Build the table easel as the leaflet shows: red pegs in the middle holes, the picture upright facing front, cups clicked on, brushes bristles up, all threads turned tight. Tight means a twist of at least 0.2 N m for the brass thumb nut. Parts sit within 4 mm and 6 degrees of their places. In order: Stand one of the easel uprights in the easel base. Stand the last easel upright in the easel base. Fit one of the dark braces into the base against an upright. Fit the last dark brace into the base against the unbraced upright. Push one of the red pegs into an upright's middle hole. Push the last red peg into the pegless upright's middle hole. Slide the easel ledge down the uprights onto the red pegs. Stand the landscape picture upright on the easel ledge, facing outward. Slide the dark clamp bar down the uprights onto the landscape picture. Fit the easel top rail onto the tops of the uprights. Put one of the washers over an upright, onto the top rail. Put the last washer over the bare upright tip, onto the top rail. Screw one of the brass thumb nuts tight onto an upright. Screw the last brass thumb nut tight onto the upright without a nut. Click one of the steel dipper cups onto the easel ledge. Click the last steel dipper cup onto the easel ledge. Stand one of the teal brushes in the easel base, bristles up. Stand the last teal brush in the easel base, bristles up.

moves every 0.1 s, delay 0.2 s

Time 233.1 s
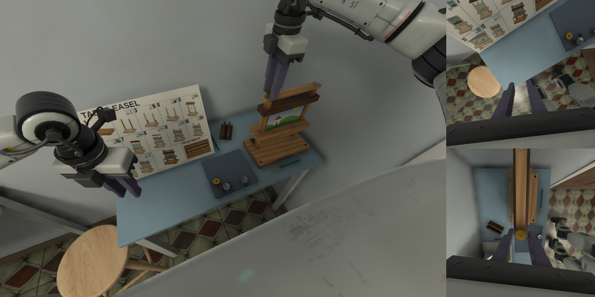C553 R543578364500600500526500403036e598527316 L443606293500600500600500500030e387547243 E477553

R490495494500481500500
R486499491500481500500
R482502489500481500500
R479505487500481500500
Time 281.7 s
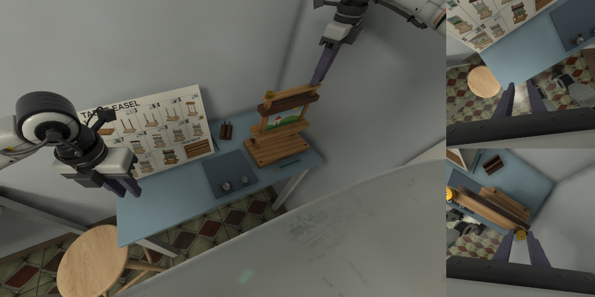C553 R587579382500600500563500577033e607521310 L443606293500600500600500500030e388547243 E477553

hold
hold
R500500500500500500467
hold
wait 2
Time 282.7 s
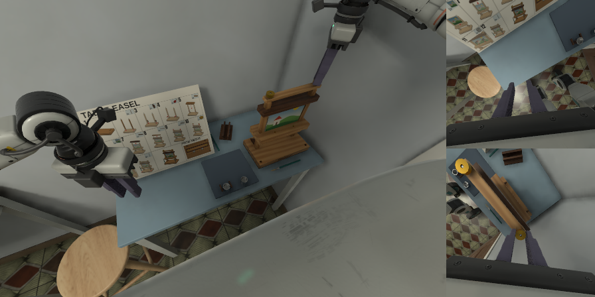C553 R587579382500600500541500591025e607522310 L443606293500600500600500500030e388547243 E477553

R500500500500535500500
R499500500500538500500
R499500500500539500500
R500500500500539500500
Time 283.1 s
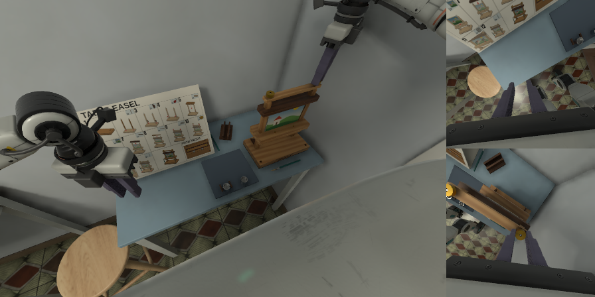C553 R587579382500600500573500569025e607522310 L443606293500600500600500500030e388547243 E477553

R500500500500530500500
R500500500500515500500
hold
hold
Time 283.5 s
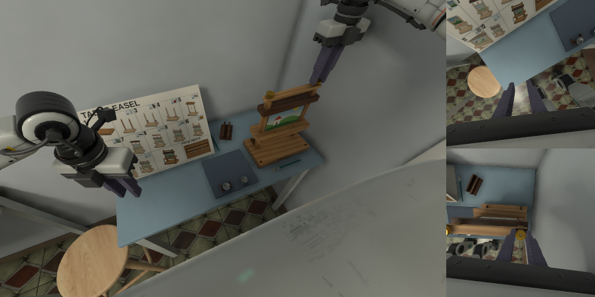C553 R587579382500600500596500528026e607522310 L443606293500600500600500500030e388547243 E477553

R499500500500515500500
R499500500500526500500
R499500499500519500500
R499500499500508501500
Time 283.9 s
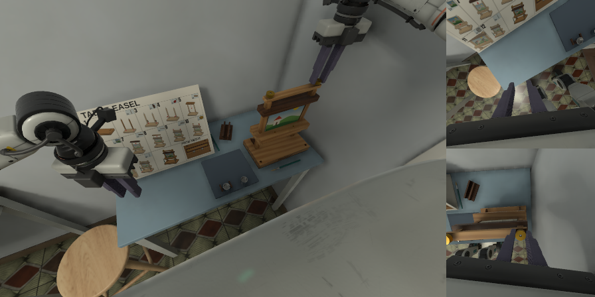C553 R587579382501600500599499513026e607522310 L443606293500600500600500500030e388547243 E477553

hold
hold
R499500500500501500510
hold
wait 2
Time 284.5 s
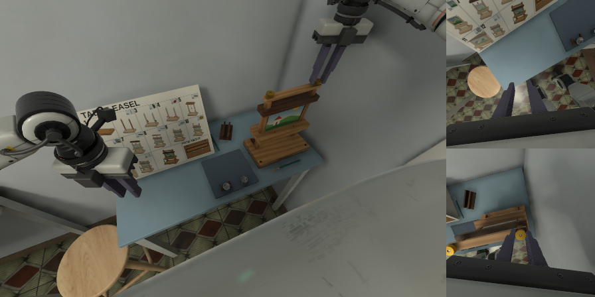C553 R587579382500600500600500501026e607522310 L443606293500600500600500500030e388547243 E477553

hold
hold
hold
hold
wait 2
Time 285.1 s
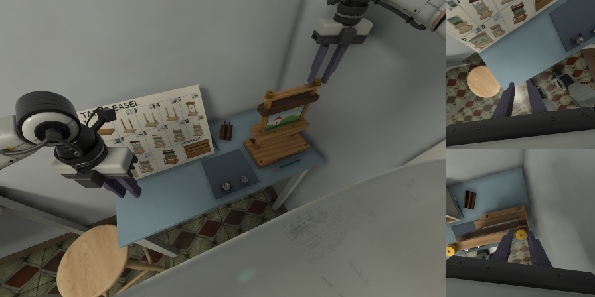C553 R587579382500600500600500501036e607522310 L443606293500600500600500500030e388547243 E477553

R500501501
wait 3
R500488499500499500500
R498476498501497500500e500488498
R491474494504491499500
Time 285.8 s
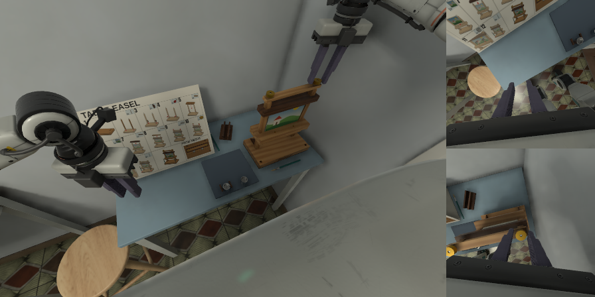C553 R587579382500600500600500501036e607522310 L443606293500600500600500500030e388547243 E477553

R483478490506486498500
R476483486506484498500
R470487482505483498500
R466492478505483499500
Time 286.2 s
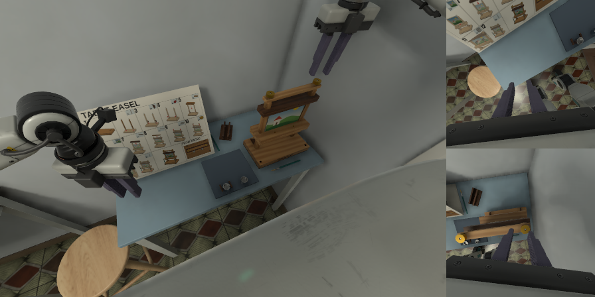C553 R583569380501600506599498514036e609519308 L443607293500600500600500500030e388547243 E477553

R463496476504483500500
R462502474503482500500
R462508472503482500500
R463513470503482501500
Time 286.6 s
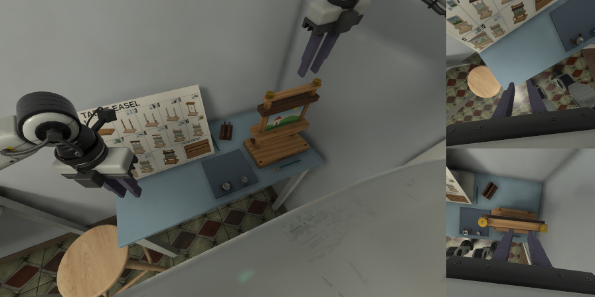C553 R568565370501599515592493539036e613519305 L443607293500600500600500500030e388547243 E477553

R464517469502482502503
R466522469501482502500e504503497
R466526469501482503500
R468530469501483503500
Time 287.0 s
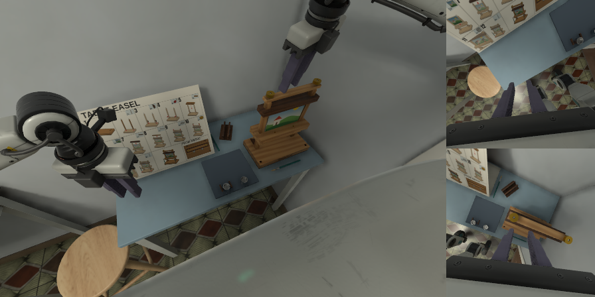C553 R551570357496598520578490562036e615521303 L443607293500600500600500500030e388547243 E477553

R471534470501483503500
R472536471500483504500
R473537472500483505500
R474539474500483505500
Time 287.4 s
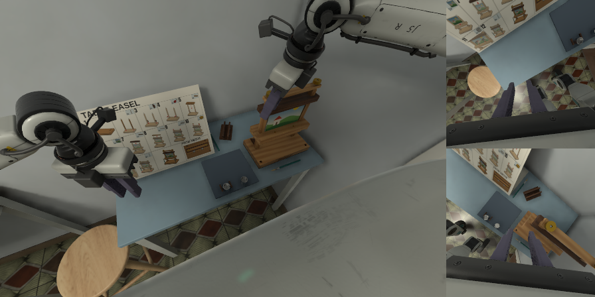C553 R539581345489597521561490579039e616523303 L443606293500600500600500500030e388547243 E477553

R476541475499484505500
R477542476499484506500e495510504
R478543477500484507500
R479543480500484507500
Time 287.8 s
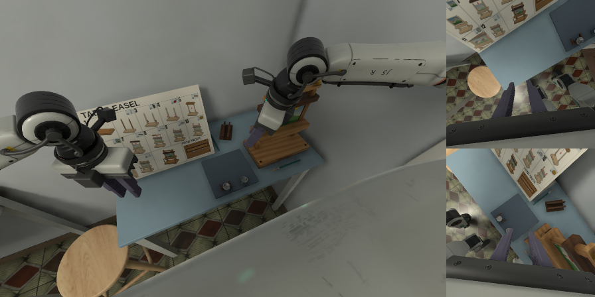C553 R526601332477596515536494593039e614529305 L443606293500600500600500500030e388547243 E477553

R480544481499484508500
R481543484499484508500
R483541486499484509500
R486537490498484510500
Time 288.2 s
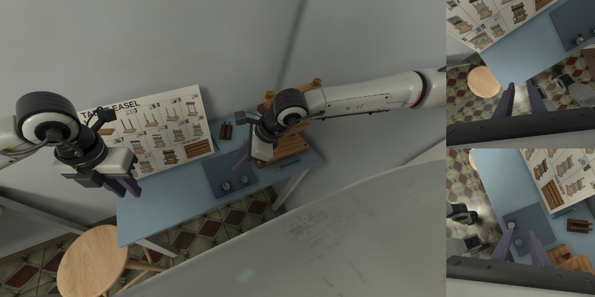C553 R516620322464593507513497599039e611536307 L443606293500600500600500500030e388547243 E477553

R489533492498485510500
R492526496498487509500
R496519499499490508500
R498509501500494505500e498503501
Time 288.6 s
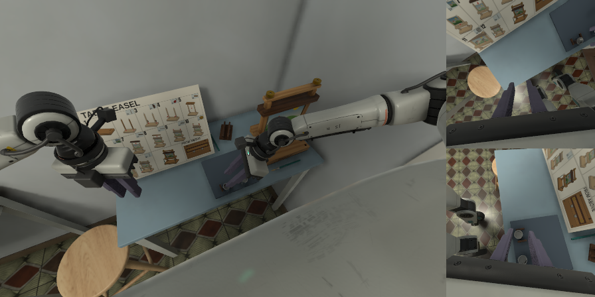C553 R509637317451587494488500599039e608544309 L443606293500600500600500500030e388547243 E477553

R500502501
hold
hold
R500509499
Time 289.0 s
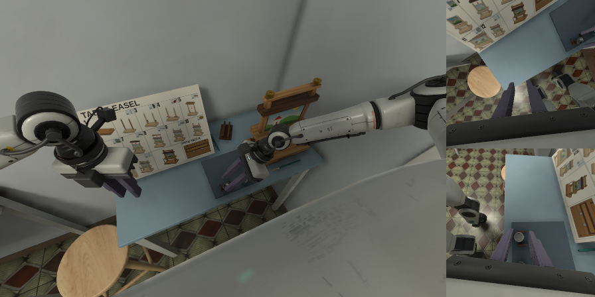C553 R508642317445583488478500598039e606546310 L443606293500600500600500500030e388547243 E477553

R500518498
R500521499
R500518500
R500510500
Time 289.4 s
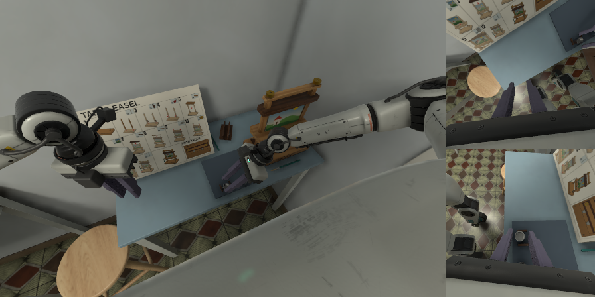C553 R508646316445583488478500598039e605548310 L443606293500600500600500500030e388547243 E477553

R500503500
hold
R500500500500500500461
hold
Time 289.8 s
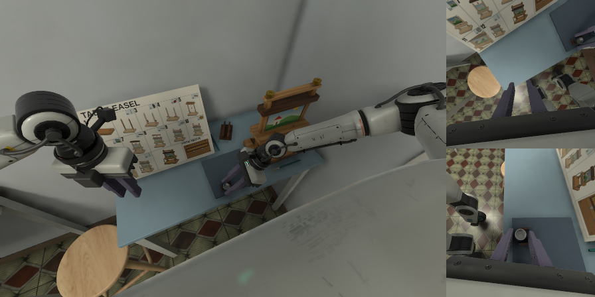C553 R508651316445583488478500598039e604550310 L443606293500600500600500500030e388547243 E477553

hold
hold
hold
hold
hold
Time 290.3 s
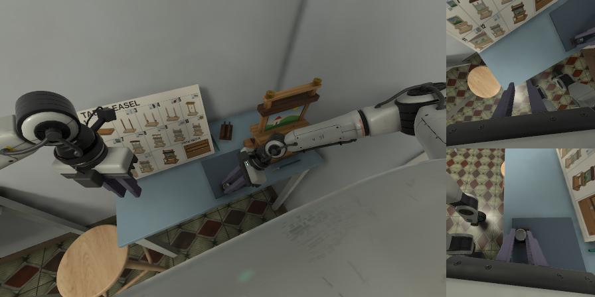C553 R508651316445583488478500598026e604550310 L443606293500600500600500500030e388547243 E477553

hold
R500490500
R500479500
R500473500
R500471499
R500471499
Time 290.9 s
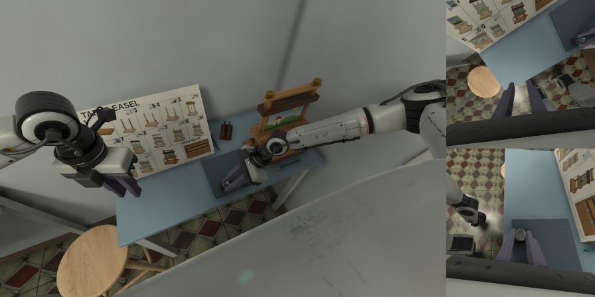C553 R508646316445583488478499598026e605548310 L443606293500600500600500500030e388547243 E477553

R500474500
R500485500
R499495500
hold
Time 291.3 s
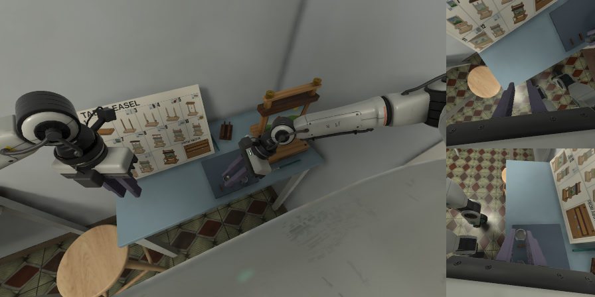C553 R508634316445583488478499598026e609543308 L443606293500600500600500500030e388547243 E477553

hold
hold
hold
R499499499500501500500
R497498499
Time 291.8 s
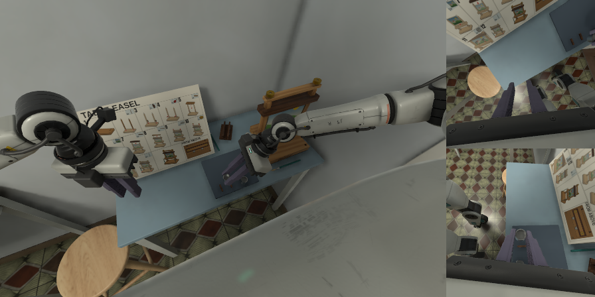C553 R508632316445583488478500598026e610543308 L443606293500600500600500500030e388547243 E477553

R495497499500501500500
R493496499500502500500e500506499
R493494499500503500500e501509497
R493494499500503500500e501510497
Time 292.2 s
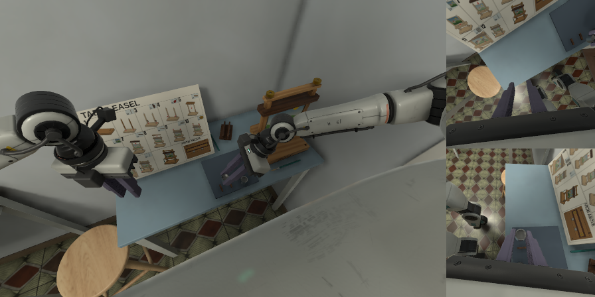C553 R506631316445583489480500598026e609543308 L443606293500600500600500500030e388547243 E477553

R492492501500504500500e501510497
R493492502500505500500e501511496
R493491503500506500500e502513495
R494490505500507500500e502515494
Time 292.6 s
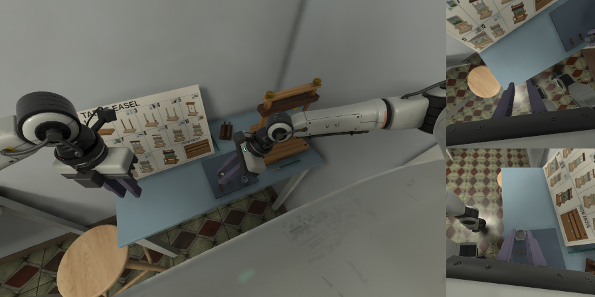C553 R503629316445583492485500599026e609547307 L443606293500600500600500500030e388547243 E477553

R496489508500508500500e502513494
R498489510500509501500e503513492
R501489512500510501500e504515490
R504489515500511500500e504516489
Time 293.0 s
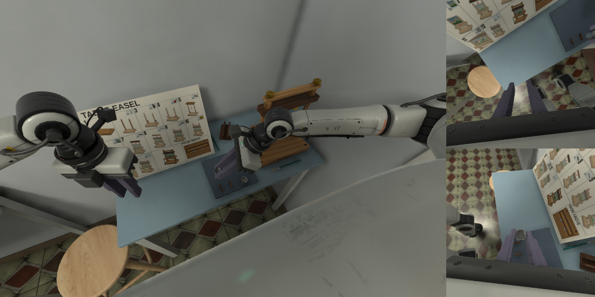C553 R500624319444583498497500600026e610553305 L443606293500600500600500500030e388547243 E477553

R507489518500513500500e504515489
R511489520500515500500e505514487
R516490522500516500500e507513485
R519490523500516500500e507512485
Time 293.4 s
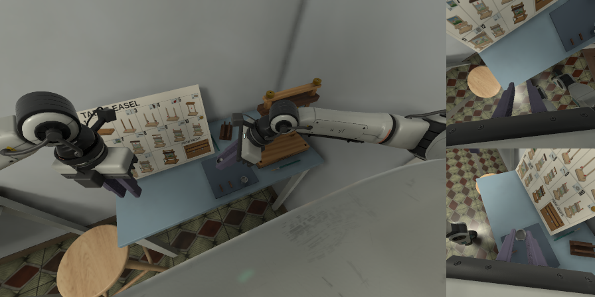C553 R503619326444583509516500599026e612559300 L443606293500600500600500500030e388547243 E477553

R523490524501517500500e508511484
R528491525501518499500e509509484
R531491525500519500500e509507483
R534491524500519500500e508506483
